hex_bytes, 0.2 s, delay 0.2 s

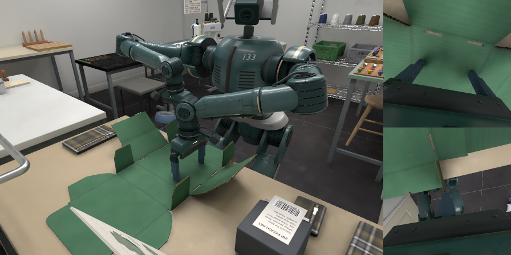R -52 425 875, 8 99 9, -76 1 65, 0. L -13 486 642, -1 100 0, -66 0 -75, 109. Base. Camera 501, -1 47 88, 100 1 0

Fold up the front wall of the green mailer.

8497FE7B5800800800FFF800800800800800800011800800800
